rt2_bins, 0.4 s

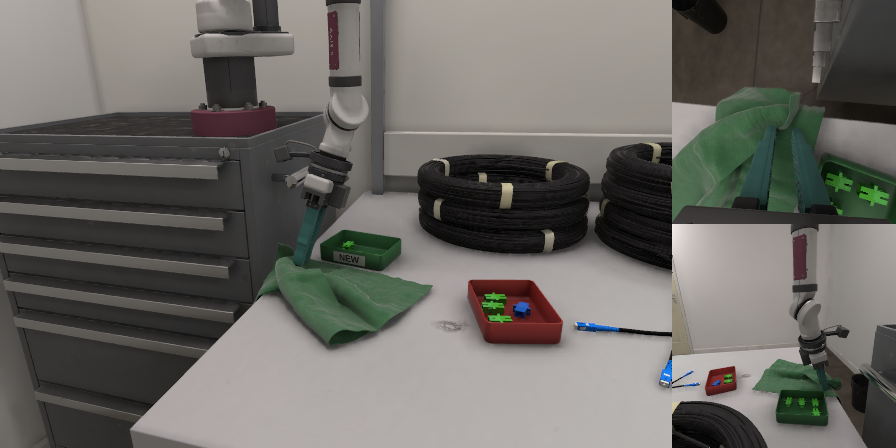R 304 4 785, -5 -34 -94, -68 70 -21, 18. Camera 978 -285 1085, -84 44 -32, 47 88 -3

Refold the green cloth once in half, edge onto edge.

0 124 133 131 128 128 128 198
